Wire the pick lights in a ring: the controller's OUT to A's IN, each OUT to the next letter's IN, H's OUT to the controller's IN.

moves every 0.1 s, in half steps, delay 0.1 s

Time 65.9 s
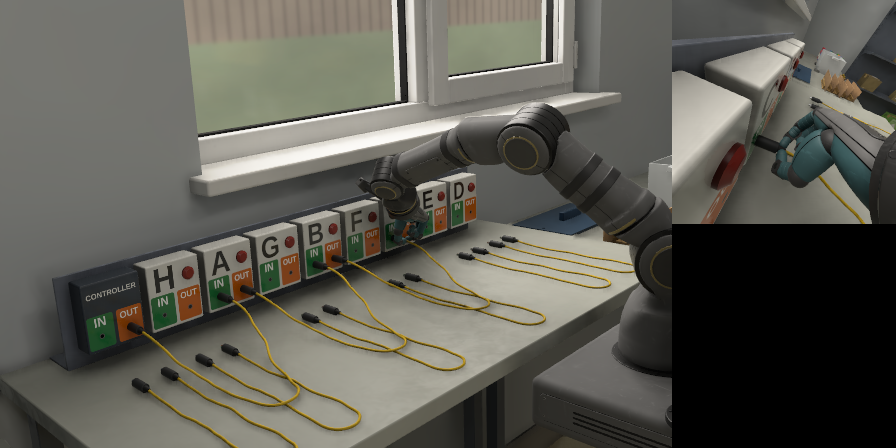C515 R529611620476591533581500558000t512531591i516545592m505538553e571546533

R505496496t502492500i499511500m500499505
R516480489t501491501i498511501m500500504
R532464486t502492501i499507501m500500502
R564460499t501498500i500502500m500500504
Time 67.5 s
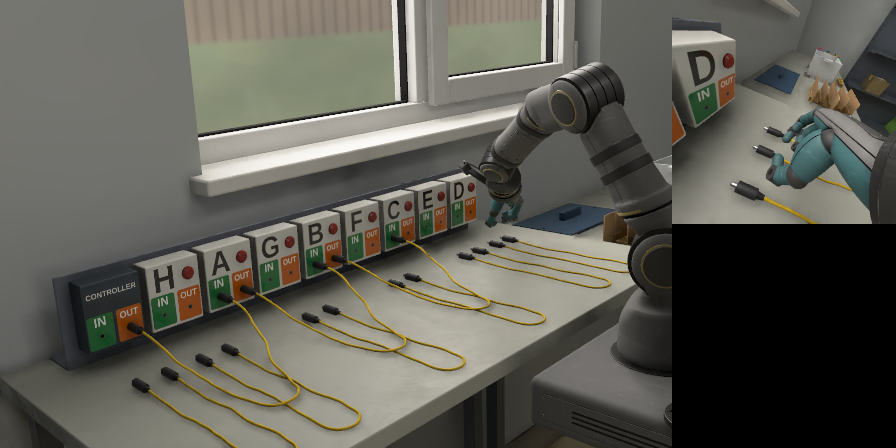C515 R582609637473589535579500561010t514523591i515556592m505536562e591533535

R516530505
R506512501502500501500
hold
hold
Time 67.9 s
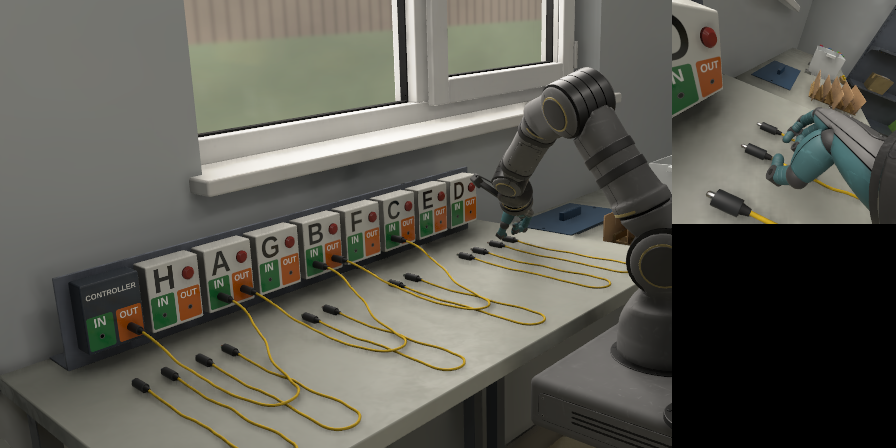C515 R586616638472589536579500561010t514523591i515556592m505536562e589535537

hold
R497510505
R492522509
R491532511499500497500
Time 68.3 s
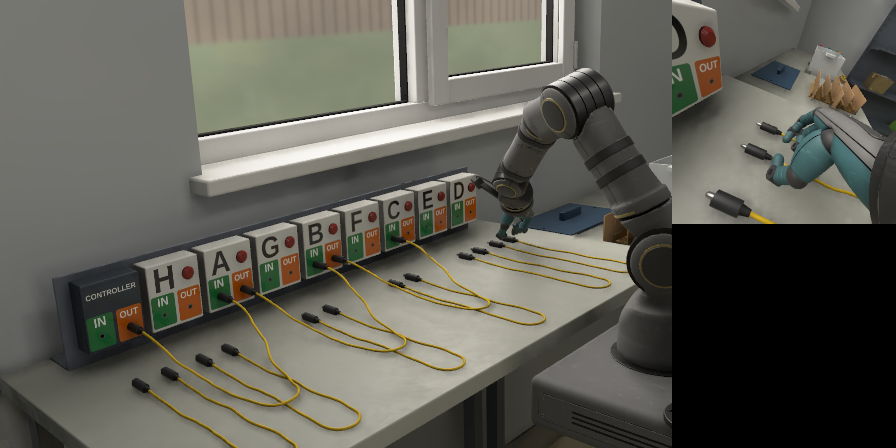C515 R586616639472589536579500561010t514523591i515556592m505536562e589535537

R491536511t501501500i500497500
R493530508t500504500i500495500
R494524506i500495500
R498516503t500503500i500495500
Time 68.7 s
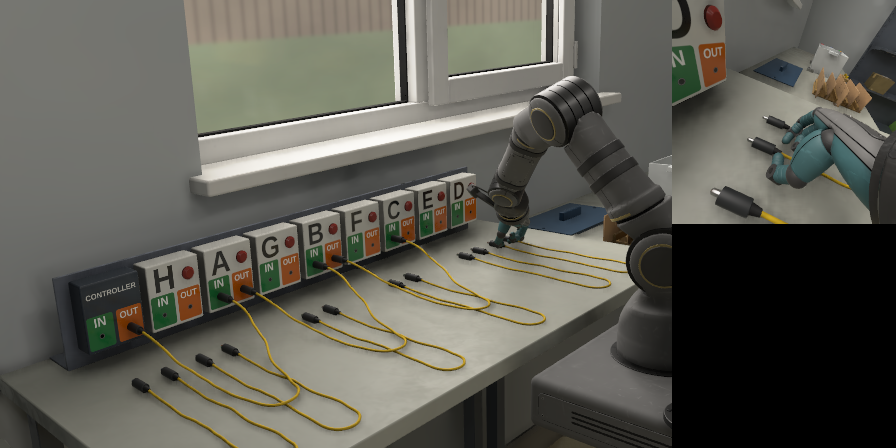C515 R584621640473589536579500561007t514525591i515553592m505536562e585538540

Rt501502500i501495500
Ri501495500
Rt500502500i500495500
Rt500503500i501495500
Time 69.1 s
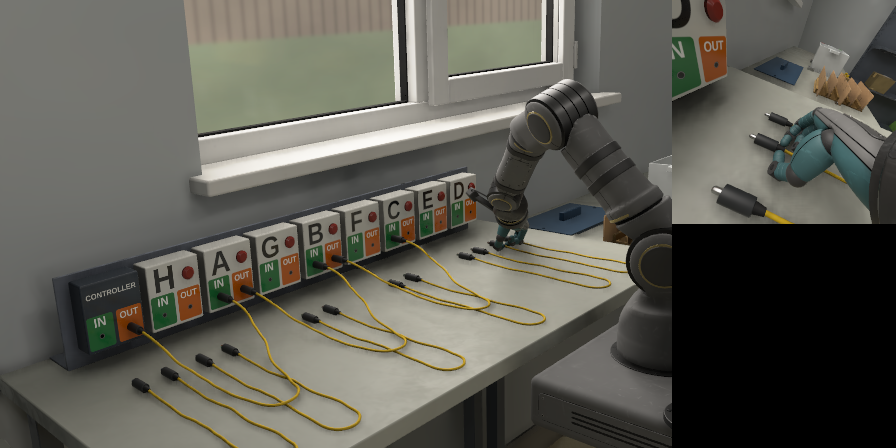C515 R584623640473589536579500561001t515528591i516547592m505536562e584539541

Rt500504500i501495500
Rt500500499i500499499
Rt500504497i500496497m500500499
R500498500t501509495i501491494m500500497
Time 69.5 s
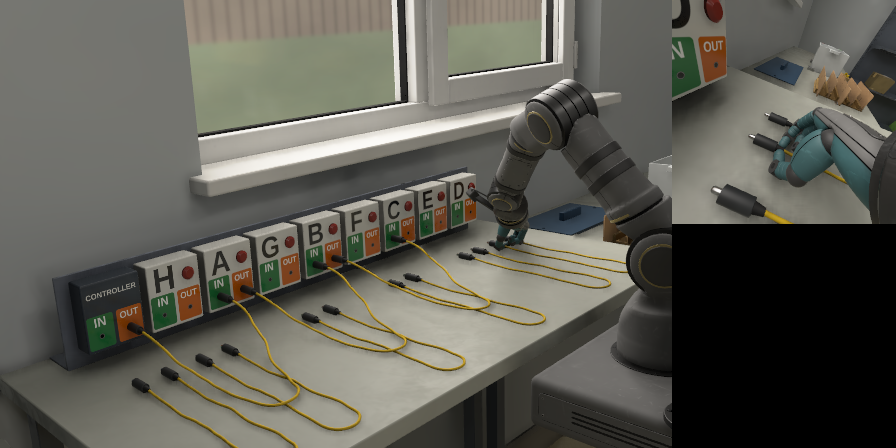C515 R584623640473589536579500561000t515529591i516545592m505536562e584539540

R500480500
R498458499i501492496m500500497
R493424496m500500497
R483400490498500499500
